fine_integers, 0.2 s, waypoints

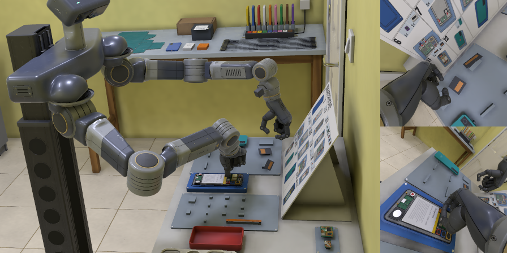R 486 -10 15, -1 2 -100, 6 100 2, 0, tips 17 42 106, 19 51 107, 7 44 63, -10 42 56, -22 42 51. L 614 196 58, -38 6 -92, -89 24 39, 11, tips 18 -28 107, 18 -65 108, 6 -44 74, -10 -40 66, -21 -39 60. Base. Camera 700 -1602 895, -18 90 -40, 98 17 -8
48592,-982,1516,-889,-31334,-356,0,1737,4213,10610,1934,5085,10743,670,4445,6333,-1028,4214,5624,-2183,4192,5110,61362,19558,5780,17339,-22474,-4214,1112,1761,-2816,10679,1775,-6503,10776,635,-4354,7444,-981,-4029,6607,-2132,-3923,5972,0,0,0

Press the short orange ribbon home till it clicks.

48555,-987,1911,-763,-31389,-347,0,2038,6157,9209,2335,3282,9339,670,4481,6285,-1050,4208,5620,-2131,4153,5126,61312,19569,5850,17346,-22479,-4207,1156,1721,-2782,10699,1770,-6518,10782,630,-4384,7502,-992,-4024,6531,-2136,-3932,5918,52,-50,1
